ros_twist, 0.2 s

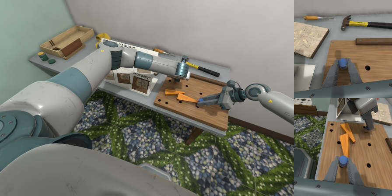R 629 -103 92, 9 64 -77, 99 -14 0, 27. L 773 91 84, 62 10 -78, 17 -99 0, 27. Base. Camera 124 29 685, 54 24 -81, 41 -91 0

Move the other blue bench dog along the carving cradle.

right_twist: {linear: {x: 0.000, y: 0.000, z: 0.000}, angular: {x: 0.00, y: 0.00, z: 0.00}}
right_gripper: {position: 0.000}
left_twist: {linear: {x: 0.000, y: 0.000, z: -0.044}, angular: {x: 0.00, y: 0.00, z: 0.00}}
left_gripper: {position: 0.000}
cmd_vel: {linear: {x: 0.000, y: 0.000}, angular: {z: 0.00}}
